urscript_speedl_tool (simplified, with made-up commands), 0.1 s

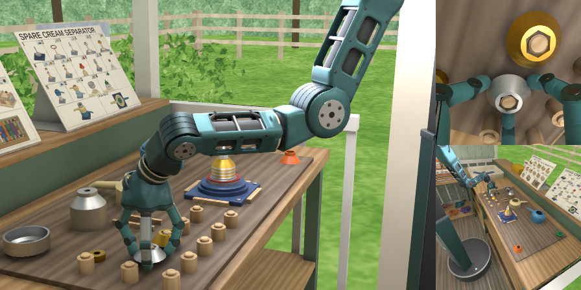R -125 458 949, 0 100 0, 88 0 -48, 55, tips 0 -35 152, 31 18 153, -32 18 152. Base. Camera 491, 0 26 97, 100 0 0

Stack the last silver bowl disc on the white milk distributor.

speedl(in_tool([0.000, 0.000, -0.059, 0.00, 0.00, 0.00]), a=5)
rq_move(185)
set_thumb([0.000, 0.000, 0.000])
set_index([0.000, 0.000, 0.000])
set_middle([0.000, 0.000, 0.000])
set_base([0.000, 0.000, 0.00])
